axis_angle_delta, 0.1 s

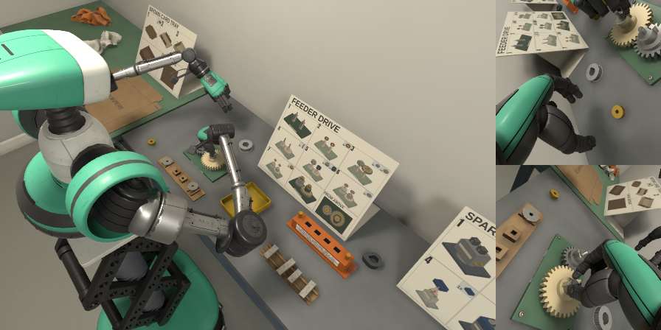R 399 40 82, 13 6 -99, 5 100 7, 4, tips 15 33 125, 16 58 126, 7 45 63, -10 43 56, -22 42 51. L 563 182 129, 33 0 -94, 1 100 1, 65, tips 15 -7 124, 24 -87 125, 6 -87 126, -10 -40 66, -21 -39 60. Base. Camera -30 -687 938, 43 51 -75, 76 -65 0

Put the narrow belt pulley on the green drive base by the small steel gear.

right position: 0.3 -0.4 2.2; rotation: 0.29 -0.46 -0.84 1.5; gripper: 1.0; thumb: 0.0 -0.3 0.0; index: -0.1 0.6 -0.1; middle: 0.0 -0.1 0.6; ring: 0.0 -0.2 0.6; little: 0.0 -0.2 0.5
left position: 0.0 -5.1 -1.7; rotation: -0.27 0.48 0.83 12.7; gripper: 6.5; thumb: 0.0 0.0 0.0; index: 0.0 0.0 0.0; middle: 0.0 0.0 0.0; little: 0.0 0.0 0.0
base: 0.0 0.0 0.0
